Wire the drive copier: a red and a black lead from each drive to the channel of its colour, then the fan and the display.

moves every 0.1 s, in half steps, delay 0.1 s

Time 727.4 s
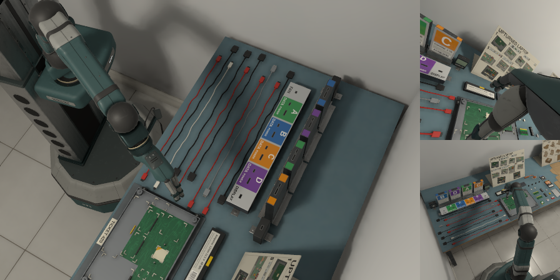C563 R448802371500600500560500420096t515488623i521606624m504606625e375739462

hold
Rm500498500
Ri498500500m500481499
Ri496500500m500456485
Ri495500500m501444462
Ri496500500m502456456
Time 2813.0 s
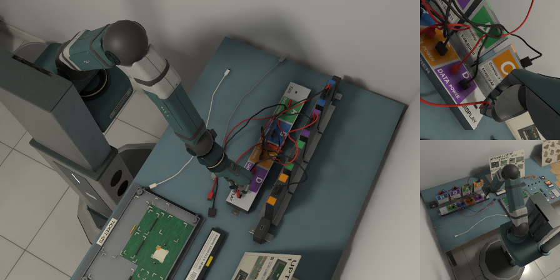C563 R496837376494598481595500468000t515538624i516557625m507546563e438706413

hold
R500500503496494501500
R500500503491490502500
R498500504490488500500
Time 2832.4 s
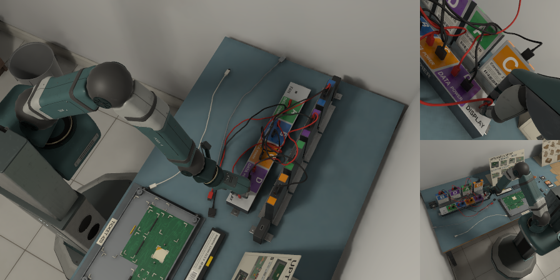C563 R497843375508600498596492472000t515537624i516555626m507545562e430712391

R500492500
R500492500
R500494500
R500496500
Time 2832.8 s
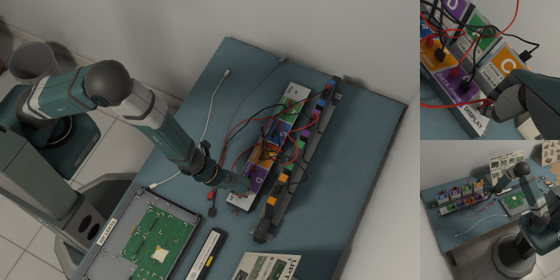C563 R497841375508600498596492472000t514537624i516555626m507545562e429711391

hold
hold
hold
R500484500
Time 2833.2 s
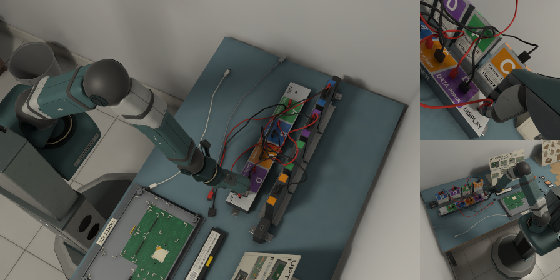C563 R497841375508600498596492472000t514537624i516555626m507545562e429711391

R500464500
R500444497
R501432494500500503500
R499418480500502503500
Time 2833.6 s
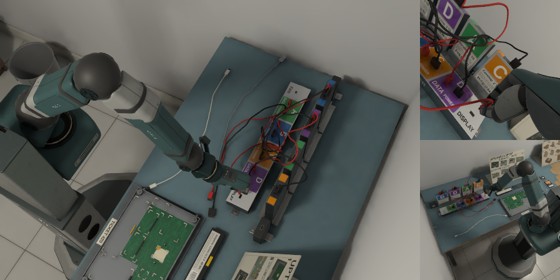C563 R497830374507600497596492472000t514537624i516555626m507545562e422704392

R495408465500506503500
R488406453498508501500
R481408446498510501500
R476412445498512501500
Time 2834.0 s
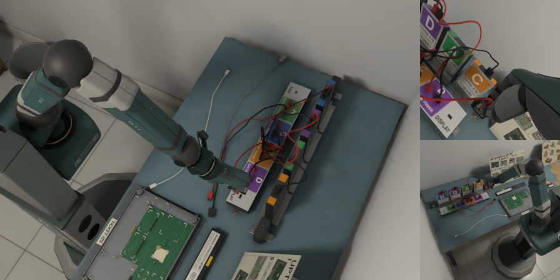C563 R495811365506600496594493467000t514537624i516555626m507545562e409694393

R473418447498510501500
R481448467498506501500
hold
hold
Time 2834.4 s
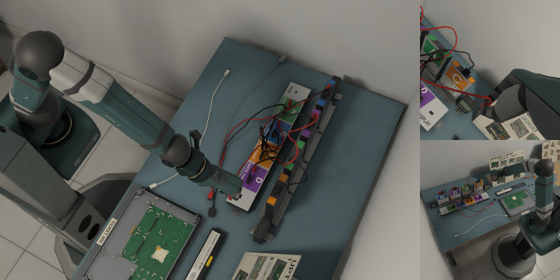C563 R491799358506600495592493462000t514537624i516555626m507545562e401689394

hold
hold
hold
B504500500
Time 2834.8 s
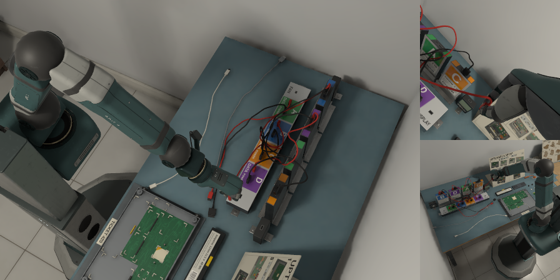C563 R491799358505600495592493462000t514537624i516555626m507545562e401689394

B514500500
R501500502 B528500500
B542500500
B552500500
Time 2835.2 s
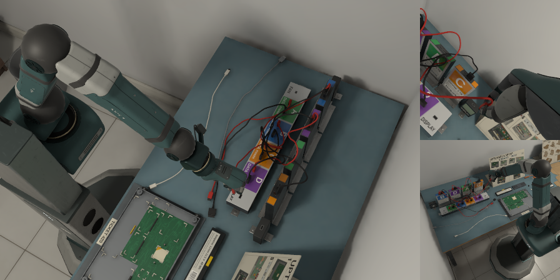C563 R496799367506600495592493462000t514537624i516555626m507545562e406689403

B558500500
B559500500
B556500501
B549500501
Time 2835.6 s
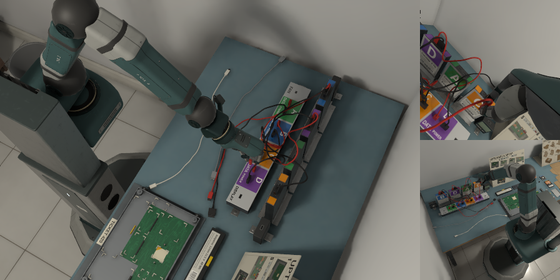C563 R509800389505600495592493462000t514537624i516555626m507545562e418689425

B538500500
Rt503512496 B524500500
B510500500
hold
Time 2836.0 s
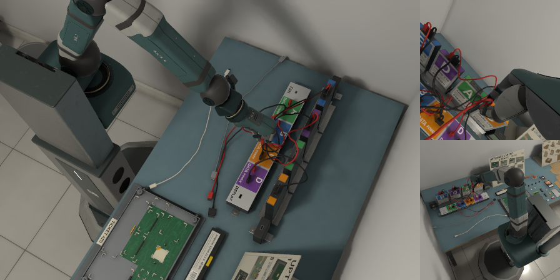C563 R515800399505600495592493463000t515537624i516555626m507545562e424689435

hold
hold
hold
hold
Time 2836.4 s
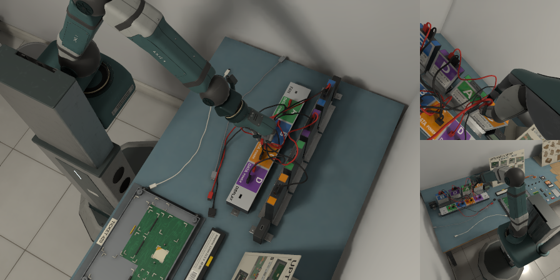C563 R514799399505600495592493462000t515537624i516555626m507545562e424689434

hold
hold
hold
R502500496502502499500
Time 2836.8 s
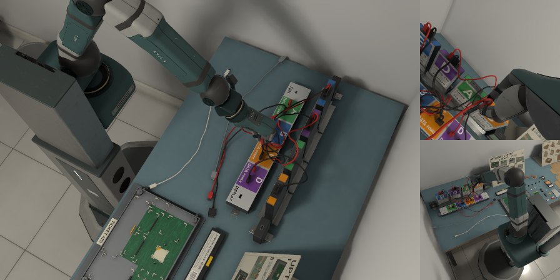C563 R514799399505600495592493462000t515537624i516555626m507545562e424689434

R511498478506514495500
R520498458514526491500
R526500446517532489500
R526498443516532487500
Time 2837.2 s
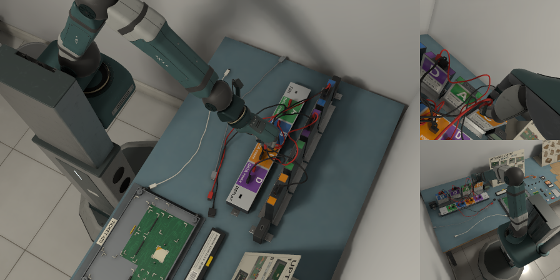C563 R518799391511599503585492448000t515537624i516555626m507545562e427691431

R523498440516532487500
R522504435514530489500
R522518435508520494500
R522530438498506501500
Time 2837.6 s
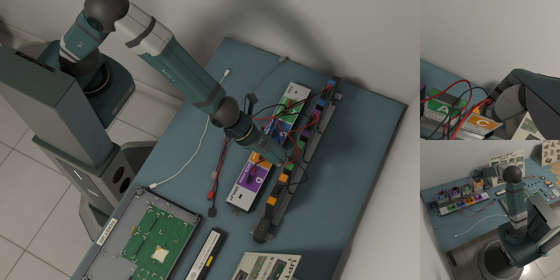C563 R524801379519598509572493431000t515537624i516555626m507545562e432696425

R516538459489490509500
R508540478483478514500
R502538490480472514500
R499532493482474512500
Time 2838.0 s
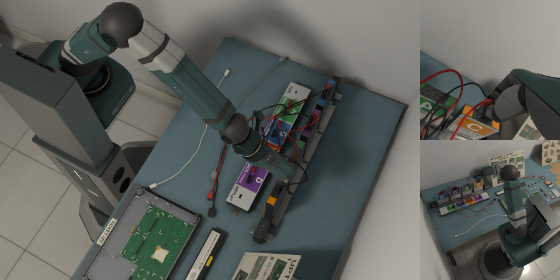C563 R526809372510600501581493442000t515537624i516555626m507545562e438702420

R499522496489484509500
hold
hold
hold
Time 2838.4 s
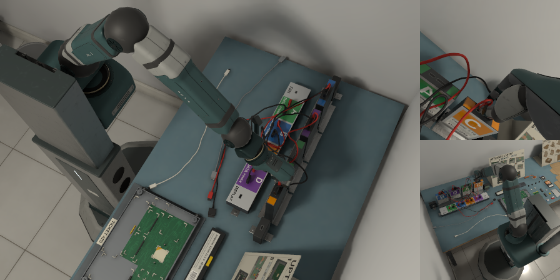C563 R526812372506600497585493448000t515537624i516555626m507545562e439703420

R498502501497498500500
R498504501494496499500
R498502501494494499500
R500502503496494501500
hold
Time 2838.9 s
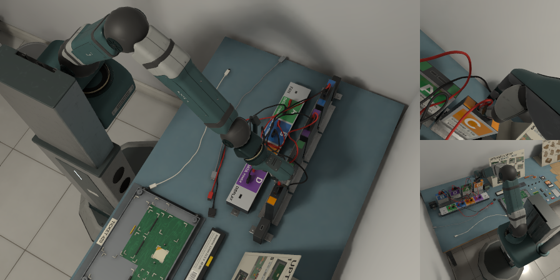C563 R525812372506600493587491451000t515537624i516555626m507545562e439703420

R500500500
hold
hold
R500500500502502499500
R500500500503506497500
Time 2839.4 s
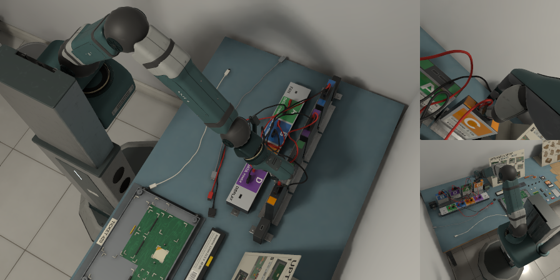C563 R525812372506600493587491452000t515537624i516555626m507545562e439703420

R499500498506508498500
R499500498506508498500
hold
hold
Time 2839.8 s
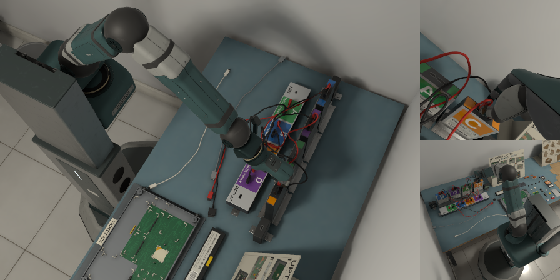C563 R525812372508600497585492447000t515537624i516555626m507545562e439703419

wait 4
R500502500
hold
hold
hold
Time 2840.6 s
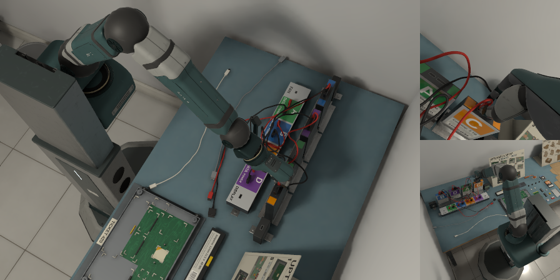C563 R525813372508600497585492447000t515537624i516555626m507545562e439703419

R500502500
hold
R500504500
R500506500
hold
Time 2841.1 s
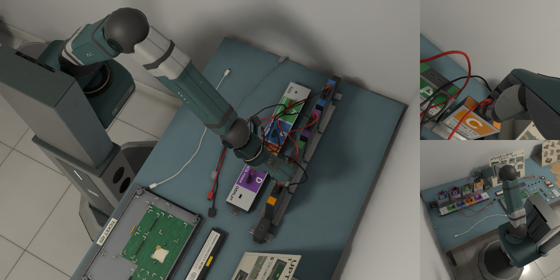C563 R525813372508600497585492447000t515537624i516555626m507545562e439704419

hold
R500504500497496503500t503514495i503486494
R501504502495492504500t504519492i504480491m500500501
R503504503495494504500t504520492
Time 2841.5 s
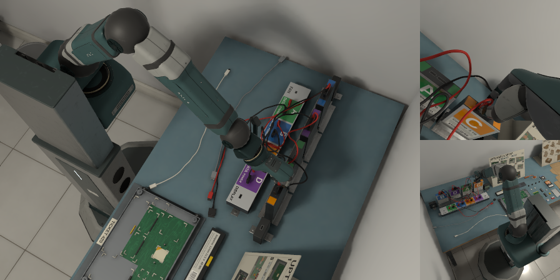C563 R525813372506600495586492450000t515538624i517555626m507545562e440704419

R500504503498496501500
R498504501502502499500i504480491
R496504498505508496500
R496504495509512495500
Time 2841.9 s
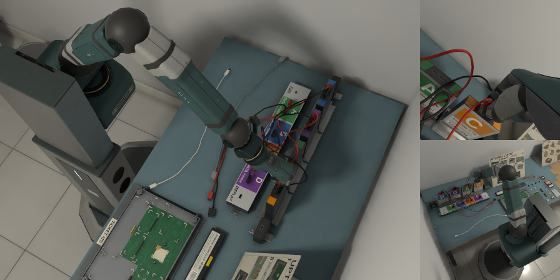C563 R525813372507600495585491449000t515538624i516555626m507545563e439704419

R499504496509512495500
R500504497504504499500
R501504502497496503500
R501504502497494503500
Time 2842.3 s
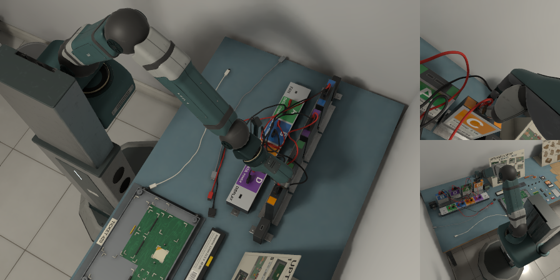C563 R525813372508600498584492446000t515538624i516555625m507545563e439704419

R500504503497496503500
hold
R500504500
hold
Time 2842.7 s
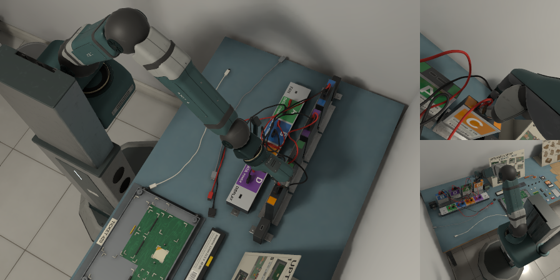C563 R525813372508600497585492447000t515538624i516555625m507545563e440704419

hold
R501504502497496503500t503522491i504477490m500500499
R501506502495492504500t504524490i505476488
R501506502494494502500i505475488
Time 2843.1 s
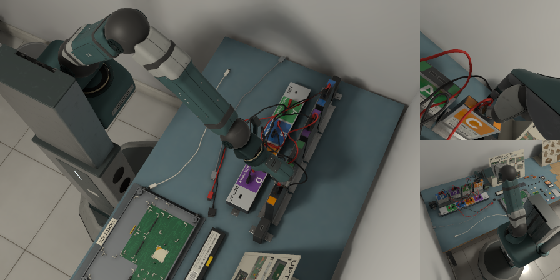C563 R525813372506600495586492450000t515538624i517555626m507545563e440704419

R500508503498496501500
R498508501503502500500t504525489
R496508498506508498500
R496508495509512495500
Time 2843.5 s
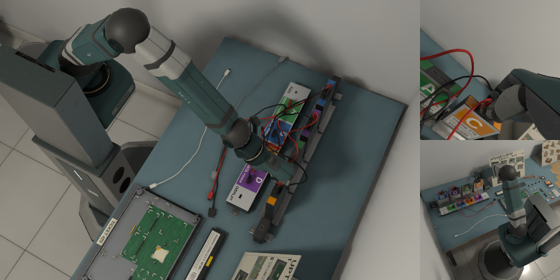C563 R525814372507600496585492449000t515538624i516554626m507545562e440704419

R496508495509512495500
R499510498503504500500
R501510502497496503500
R501512502497494503500
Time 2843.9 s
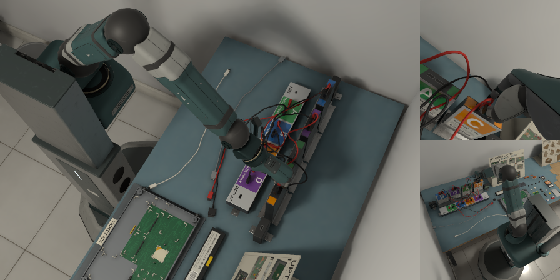C563 R525814372509600498584491446000t515538624i516554626m507545562e440704419

R500512500497496503500
hold
hold
R500512500500498503500t505527488i506473486
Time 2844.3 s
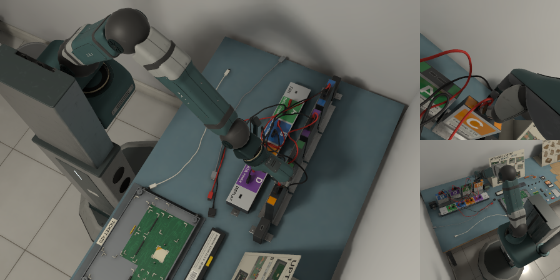C563 R525814372508600496585491447000t515538624i516554626m507545562e440704419

Rt505528487i506471485
R500514500498498501500i506471484
R500514500498498501500t505529486
R497514500501500502500
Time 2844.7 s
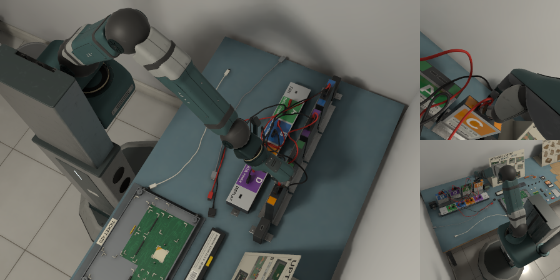C563 R526814372507600495586491449000t515538624i516554625m507545562e440704419

R497514497503504500500
R497514497504506499500
R497514497504506499500
R499516498503502500500
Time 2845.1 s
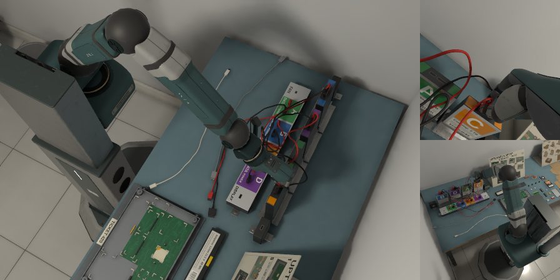C563 R525814372509600497584491446000t515539624i517554625m507545562e440704419

R499516498500498503500
R500514500
R500514500498498501500
hold
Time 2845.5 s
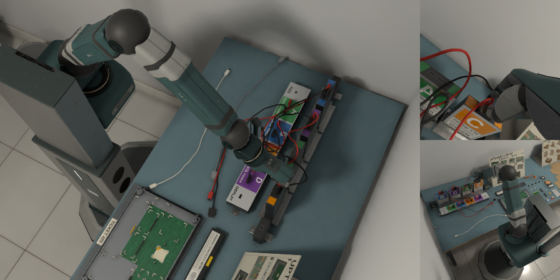C563 R525814372508600497584491447000t515539624i516555625m507545562e440704419

hold
R500516500500498503500t504531485i506468482
R500516500498496504500t505533484i507467481
R500516500t505533483i507466480
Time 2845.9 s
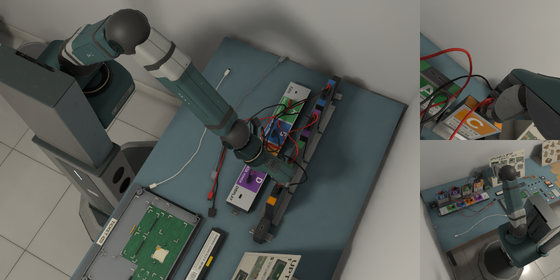C563 R526814372507600496585492448000t514539624i517554625m507545562e440704419

R498518501498498501500
R498518501500502500500
R499518498503504500500
R497518497504506499500
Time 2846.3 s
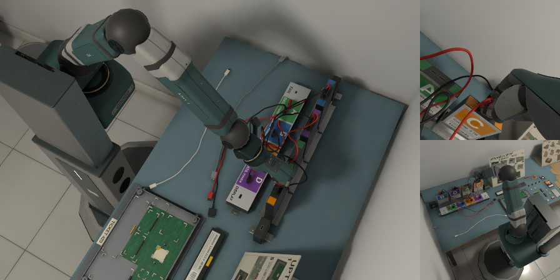C563 R526814372508600496585491448000t514539623i516554625m507545562e440704419

R497520497504506499500
R499520498501502502500
R500520500500498503500
hold
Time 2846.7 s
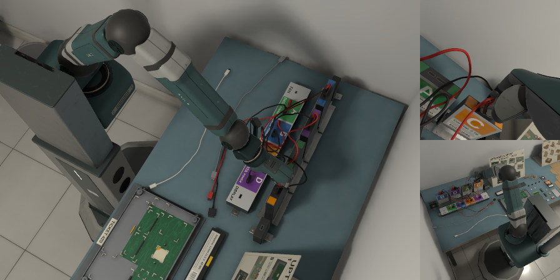C563 R526814372509600497584491446000t514539623i516555625m507545562e440705419

R498522501500498503500
hold
hold
R500522500500498503500t506534482i508465479
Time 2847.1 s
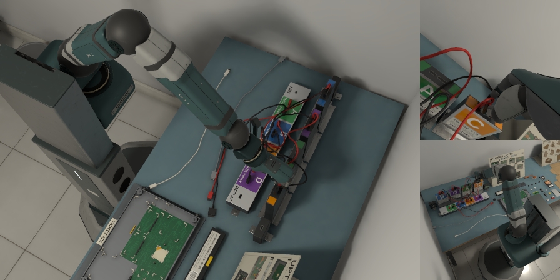C563 R526815372508600496584491447000t514539623i516555625m507545562e440705419

R500518500498496504500t506535481i508463478
R500518500t506536480i508463477
R500518500
R498520501
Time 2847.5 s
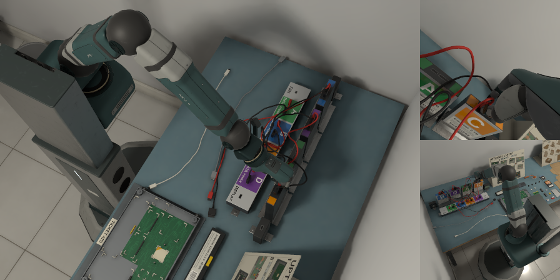C563 R525815372507600495585491449000t514539623i516555626m507545562e441705419

R497520500503504500500
R499520498504506499500
R499520498504504499500
hold
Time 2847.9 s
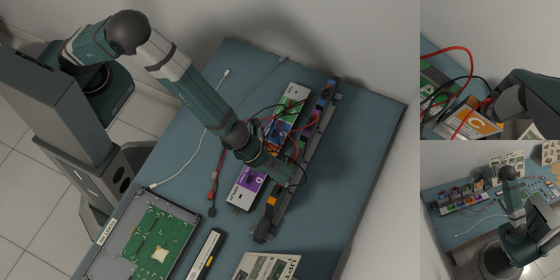C563 R525815372509600497584491446000t514539623i516555626m507545562e440705419

R500522500500498503500
hold
R500522500500498503500
hold
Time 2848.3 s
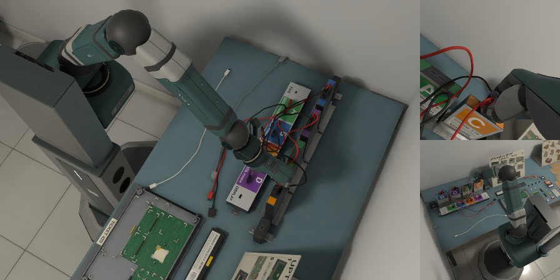C563 R525815372509600496584491447000t514539623i516555626m507545562e441705419

hold
R500518500t505533483i507466480
R500514500t505530485i507468482
R500510500t505529486i506469483
R500506500t505528487i506470484
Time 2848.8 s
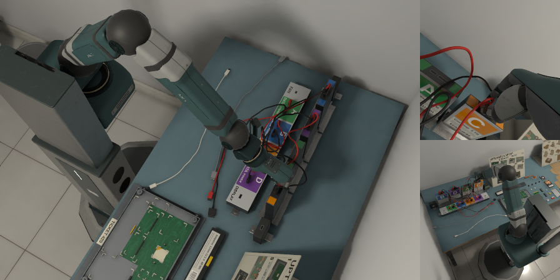C563 R525815372508600496584491447000t514539623i516555626m507545562e440705419

R500502500t504527488i506471485
R500498500t504526489i505472486
R500494500
R499492498
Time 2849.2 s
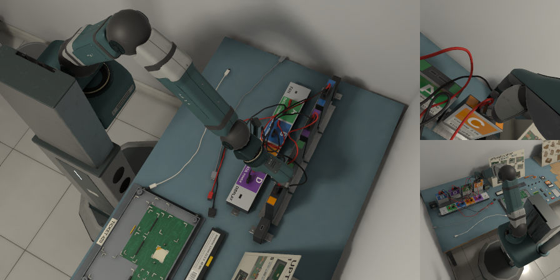C563 R525815372508600497585492447000t514539624i517555626m507545562e440704419

R500492500
hold
Ri505473487
hold
Rt504526489
R499496498t503518493i503482492m500500502
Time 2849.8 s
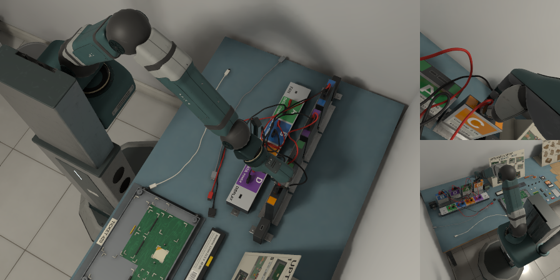C563 R526814372508600497585492447000t514538624i516554626m507545562e440704419

R497498500t502502498i501498498m500499507
Rt501491500i499510500m500500507
R500496500t501490500i499512499m500499509
R500490500499496506500t501489500i499512499
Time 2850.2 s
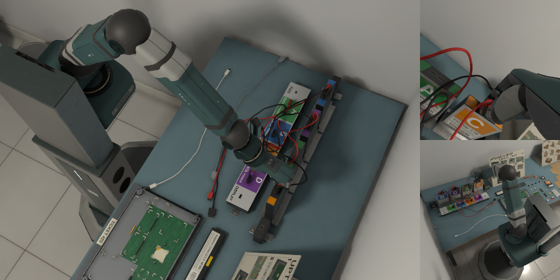C563 R525814372508600496584491447005t515532624i516561625m507544570e440704419

R501488502500494510500t500495500i499507500
R503486503502492512500t500499500i499504500m500500502
R503484503502492512500
R503490503i500501500
